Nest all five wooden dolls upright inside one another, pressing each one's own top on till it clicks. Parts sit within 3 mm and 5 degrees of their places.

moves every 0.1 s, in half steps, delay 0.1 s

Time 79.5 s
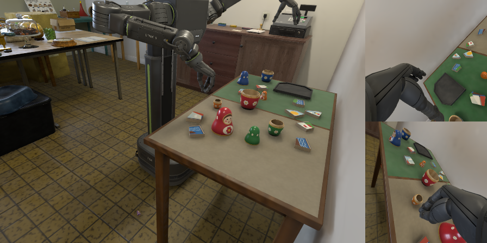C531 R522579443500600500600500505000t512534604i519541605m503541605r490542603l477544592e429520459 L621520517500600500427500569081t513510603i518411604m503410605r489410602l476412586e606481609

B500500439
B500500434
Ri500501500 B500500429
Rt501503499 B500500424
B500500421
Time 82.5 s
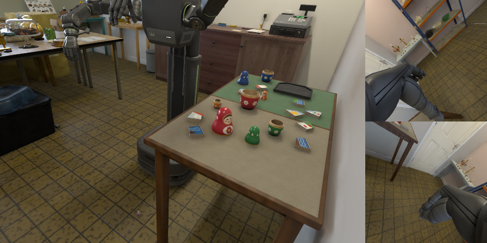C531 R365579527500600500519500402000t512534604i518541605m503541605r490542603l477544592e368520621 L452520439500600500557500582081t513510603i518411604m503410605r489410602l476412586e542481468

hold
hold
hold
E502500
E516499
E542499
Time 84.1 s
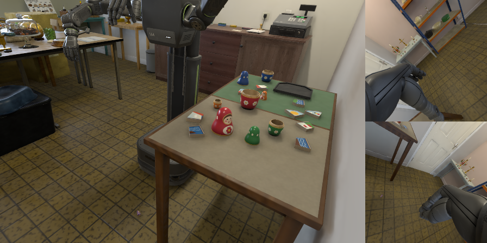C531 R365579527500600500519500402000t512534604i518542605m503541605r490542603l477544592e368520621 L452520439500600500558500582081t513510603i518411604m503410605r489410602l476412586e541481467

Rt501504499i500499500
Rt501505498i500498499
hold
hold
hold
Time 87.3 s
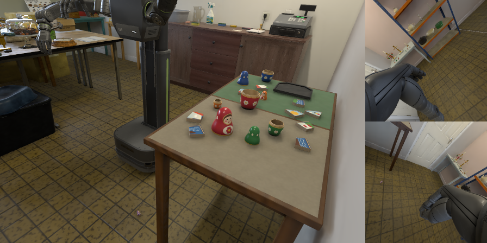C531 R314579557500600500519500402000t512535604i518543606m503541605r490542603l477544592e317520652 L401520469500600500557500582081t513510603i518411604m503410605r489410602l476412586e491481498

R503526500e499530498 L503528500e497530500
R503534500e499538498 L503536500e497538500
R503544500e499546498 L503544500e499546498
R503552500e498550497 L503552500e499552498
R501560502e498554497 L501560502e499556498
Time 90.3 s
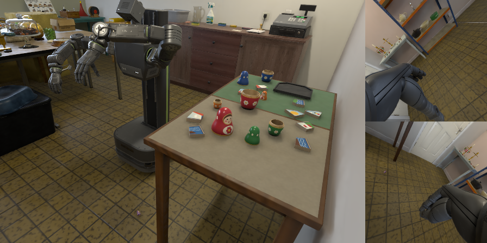C531 R314643558500600500519500402000t512536604i518543605m503541605r490542603l477544592e317583651 L401584469500600500557500582081t513510603i518411604m503410605r489410602l476412586e490545497

R502554499e499556498 L503556500e500556500
R500552500e499556498 L503554500e498556501
R500558500e499558498 L503556500e499558498
R501554502e499556498 L501554502e499556498
R501554502e499554498 L501554502e499554498
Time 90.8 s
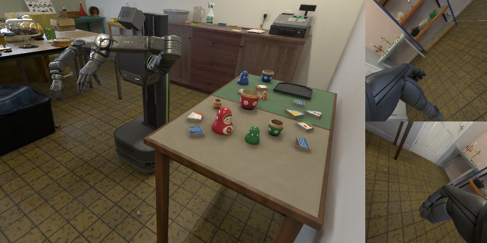C531 R314653557500600500519500402000t512536604i519543605m503541605r490542603l477544592e317594651 L401595469500600500557500582081t513510603i518411604m503410605r489410602l476412586e491555497

R501550502e499552498 L501552502e497554500
R501552502e499554498 L503554500e498556501
R503556500i499497499e499558498 L503556500e498560501
R502560499e499562498 L503558500e498562501
R502560499e499564498 L501560502e499564498
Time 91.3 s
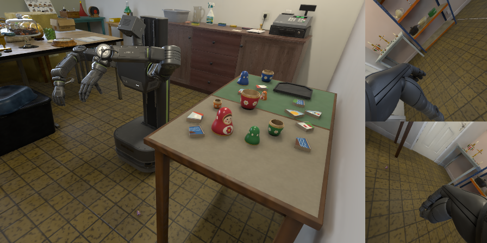C531 R314664558500600500519500402000t512536604i518543605m503541605r490542603l477544592e317605651 L401605469500600500557500582081t513510603i518411604m503410605r489410602l476412586e491566498

R500558500e499560498 L501560502e499562498
R501554502e500558500 L501556502e497558500
R501548502e500556500 L503548500e498554501
R501540502e500550500 L502538499e497548502
R501530502e500538500 L502530499e498538501
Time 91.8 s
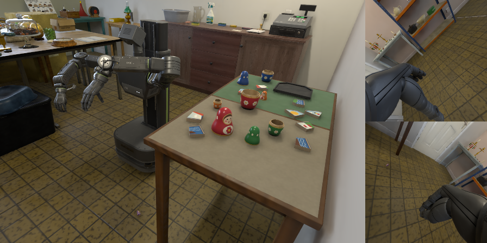C531 R314675557500600500519500402000t512536604i518543605m503541605r490542603l477544592e317616652 L401616470500600500557500582081t513510603i518411604m503410605r489410602l476412586e491577498

R503520500e499526498 L501522502e497526500
R503512500
hold
R500502500
hold
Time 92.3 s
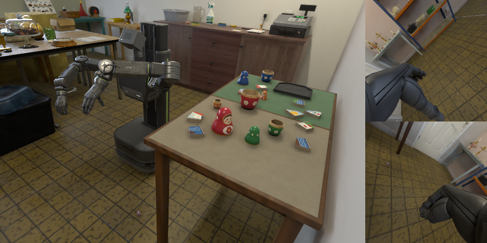C531 R314679558500600500519500402000t512536604i518543605m503541605r490542603l477544592e317620652 L401620470500600500557500582081t513510603i518411604m503410605r489410602l476412586e490581498

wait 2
R501502502 L502504499
R503514500e499514498 L502514499e498516501
R503532500e499532498 L503532500e498534501
R502550499e499552498 L501550502e498552501
R500566500e499562498 L501566502e499562498
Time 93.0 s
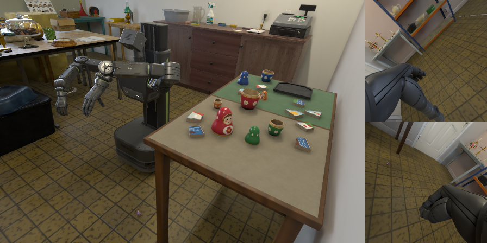C531 R314682557500600500519500402000t512536604i518543605m503541605r490542603l477544592e317623652 L401623469500600500557500582081t513510603i518411604m503410605r489410602l476412586e490585498

R500572500e498564497 L501572502e499566496
R501566502e499560498 L501568502e499562496
R501558502e499556498 L503560500e499558498
R501552502e500554500 L502552499e498556501
R500540500e500554500 L502540499e497552502
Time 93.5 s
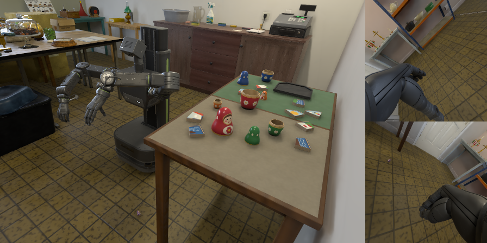C531 R314694558500600500519500402000t512536604i518543605m503541605r490542603l477544592e317635651 L401636470500600500557500582081t513510603i518411604m503410605r489410602l476412586e491596498

R500526500 L500524500
L501510502
hold
hold
hold
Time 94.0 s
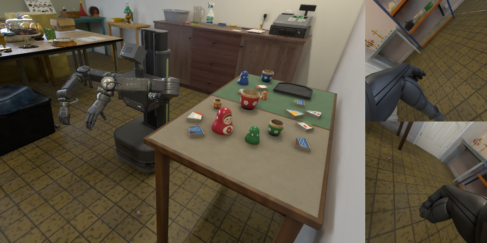C531 R314699557500600500519500402000t512536604i518543605m503541605r490542603l477544592e317640652 L401640470500600500558500582081t513510603i518411604m503410605r489410602l476412586e490601498

hold
Lr500502500
Li501500500m501500500r500521501l501508504
Li502500500r501546487l503534504
Lm502500500r502551465l506553487
Lr502535454l505545465
Lr501513466l503524462
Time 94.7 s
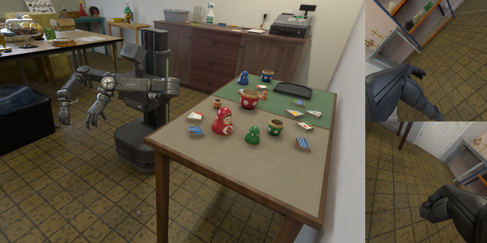C531 R314699557500600500519500402000t512536604i518543605m503541605r490542603l477544592e317640652 L401640470500600500557500582081t513510603i519411604m505410605r491461581l481456585e490601498

Lr501502487l500503476
Lr500500498l500500493
L503504500t500497501i500506501m500503500r500500498l500499496
L509526499496504498500t500491501i500512501m500509500r500500497
L519554496494508495500t500489501i500514501m500512500
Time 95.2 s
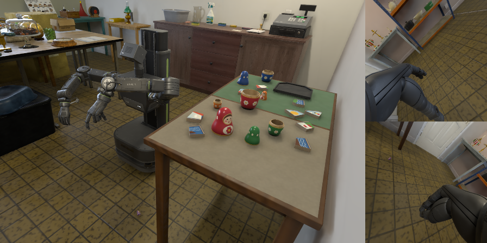C531 R314699557500600500519500402000t512536604i518543605m503541605r490542603l477544592e317640652 L401640470500600500558500582081t513509604i520414605m505412605r492466557l482467552e491601498

L531586495489514491500t500489500i500512500m500512500
L540610494485516489500t500489500i500511500m500512500e532542487
L544628493482520488500t500488500i500504500m500512500e534548486
L547636494481520487500t500493500i500504500m500505500e533562481
L547640494482522485500t500495500i500503500m500504500e533576477
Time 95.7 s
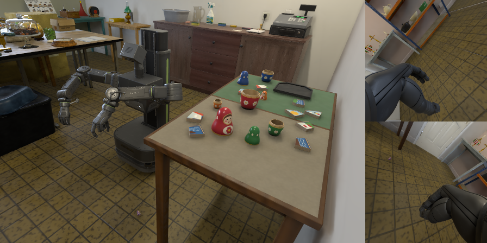C531 R314699557500600500519500402000t512536604i518543605m503541605r490542603l477544592e317640652 L408658468506599491565503576048t513492605i520431606m505431605r492466555l482467550e497609495

L547642494482522485500t500496500m500502500e533588477
L549642493482520485500t501484498i500508499m500508498r500500498l501500498e531590481
L549642493481520487500t500496500i500503500m500502500r500499500l501500500e530592487
L550642494481520487500t500502500i500499500m500499500r500500501e530590491
L550642494481522487500m500497501r500500501l500500501e524592496
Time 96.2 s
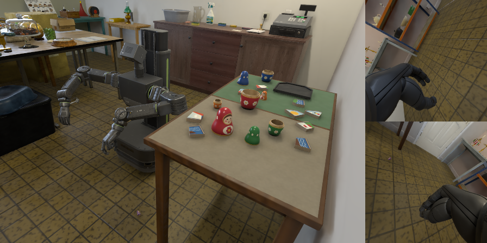C531 R314699557500600500519500402000t512536604i518543605m503541605r490542603l477544592e317640652 L417686466514596477575505566032t513481604i520437605m505436605r492466555l482467549e503626491

L550642494480522485500e523590498
Ri500498499 L549642493480522485500
Re500498497 L549642493480520485500e515582504
L549642493481520487500e508576504
L550642494481522487500e503572505
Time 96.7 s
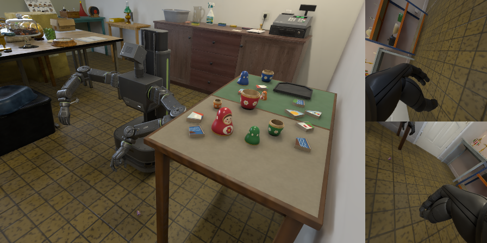C531 R314699557500600500519500402000t512536604i518543605m503541605r490542603l477544592e317639652 L426714464519591463584504554041t513487604i520434605m505434605r492466556l482467550e506643491

L550642494481522487500e499570506
L550642494481522487500e496576508
L549644493481522487500e489576508
L549642493481520487500e481576508
Ri499497499 L547644494484520487500e471576508
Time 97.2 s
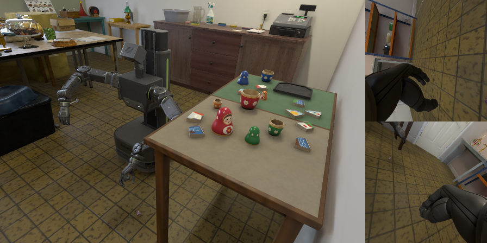C531 R314699557500600500519500402000t512536604i519543605m503541605r490542603l477544592e317639652 L436742461521583449591502541041t513488604i520434605m505434605r492466556l482467550e505657493

L543644495489514491500e465580510
L537644494e458586513
L527644496e449592518
L519638499e443594523
L510622500e444586527
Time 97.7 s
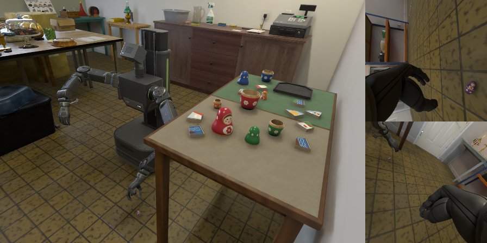C531 R314699557500600500519500402000t512536604i518543605m503541605r490542603l477544592e317639652 L443770460521579442594500534041t513488604i520434605m505434605r492466556l482467550e497674495

L506598501e451574527
L501562502
hold
hold
L500502500
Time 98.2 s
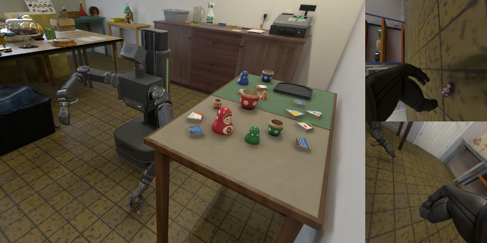C531 R314699557500600500519500402000t512536604i518543605m503541605r490542603l477544592e317639652 L444786460521579442594500534041t513488604i520434605m505434605r492466556l482467550e490683499

hold
hold
L503512498498486501500
L507526495498476501500
L508540497498476501500
L504548499500484500500
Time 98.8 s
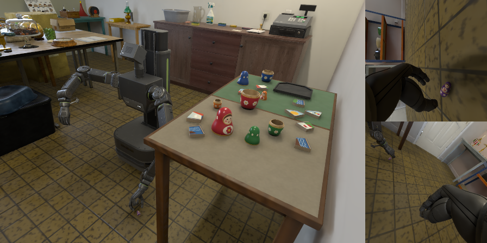C531 R314699557500600500519500402000t512536604i518543605m503541605r490542603l477544592e317639651 L445788460524579444592500540041t513488604i520434605m505434605r492466556l482467550e488686501

L503550500
L500548500
L500534503
hold
L500506500
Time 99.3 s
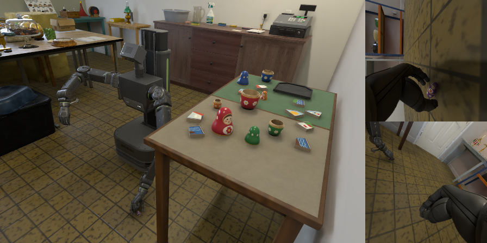C531 R314699557500600500519500402000t512536604i518543605m503541605r490542603l477544592e317639651 L445797460527579445589500545041t513488604i520434605m505434605r492466556l482467550e483693505

hold
hold
hold
Lt500497500i500503500m500503500
Lt500491500i500508500m500508500
Lt500488500i500512500m500512500
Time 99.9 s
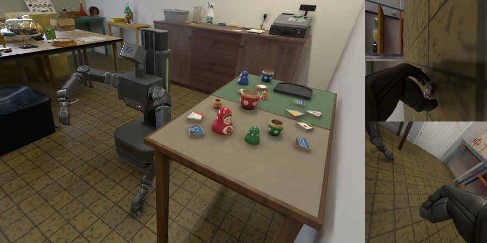C531 R314699557500600500519500402000t512536604i518543605m503541605r490542603l477544592e317639651 L445797459527579445590500545036t513485604i520436605m505436605r492466556l482467550e482694506

Lt500488500i500512500m500512500
Lt500497499i500502499m500502499
Lt501491497i500505498m500504498r500500498l500500498
Lt501484495i499508498m500507497
Lt501486496i499508499r500500497
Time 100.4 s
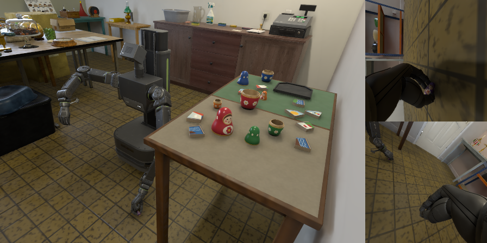C531 R314699557500600500519500402000t512536604i518543605m503541605r490542603l477544592e317639651 L445797459527579445590500545014t513473603i520447604m505446604r492466554l482467549e482694506

Li499507499l501500498
Lt501488496i499507498r500500498
Lr500500498l501500498
Lt502485495i499508497m499507497r500500498l500500498
Lt502484494i499509497m499508497r500500498
Lt502483494i499510497m499509497r500500498l500500498
